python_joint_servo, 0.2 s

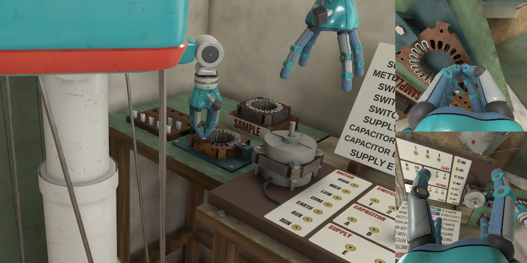R joints 82 22 -80 88 84 -82 -8, 418 -7 322, 0 0 -100, 0 100 0, 126, tips 0 -73 123, 72 0 123, 0 72 123, -72 0 123. L joints -2 19 -7 93 19 -88 52, 328 352 57, 1 -1 -100, -70 -71 0, 3, tips 0 8 124, 4 0 124, 0 -8 124, -6 0 124. Torso joints 681. Base. Camera -24 -689 534, 28 87 -40, 96 -28 6
right.servo_j([1.431, 0.377, -1.391, 1.534, 1.467, -1.435, -0.135])
right.gripper.move(0.126)
right.move_thumb(0.000, -0.073, 0.123)
right.move_index(0.072, 0.000, 0.123)
right.move_middle(0.000, 0.072, 0.123)
right.move_ring(-0.072, 0.000, 0.123)
left.servo_j([-0.030, 0.329, -0.121, 1.625, 0.329, -1.542, 0.913])
left.gripper.move(0.003)
left.move_thumb(0.000, 0.008, 0.124)
left.move_index(0.004, 0.000, 0.124)
left.move_middle(0.000, -0.008, 0.124)
left.move_ring(-0.006, 0.000, 0.124)
torso.move(0.681)
base.move(0.000, 0.000, 0.000)

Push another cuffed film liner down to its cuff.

right.servo_j([1.432, 0.372, -1.391, 1.525, 1.469, -1.437, -0.140])
left.servo_j([-0.025, 0.324, -0.128, 1.571, 0.325, -1.504, 0.900])
left.gripper.move(0.000)
left.move_thumb(0.000, 0.003, 0.121)
left.move_index(-0.003, 0.000, 0.120)
left.move_middle(0.000, 0.000, 0.121)
left.move_ring(0.002, 0.000, 0.121)
